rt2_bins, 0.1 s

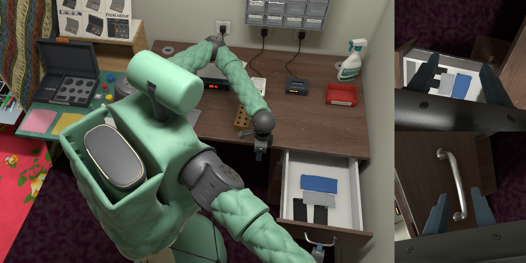R 423 -518 74, 76 33 -56, -43 -38 -82, 32. L 433 -100 353, -1 0 -100, 75 66 0, 60. Base. Camera -247 -638 1673, 33 49 -81, 79 -62 -5

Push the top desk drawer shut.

0 132 130 124 128 128 128 180 128 128 128 128 128 128 115 128 128 128
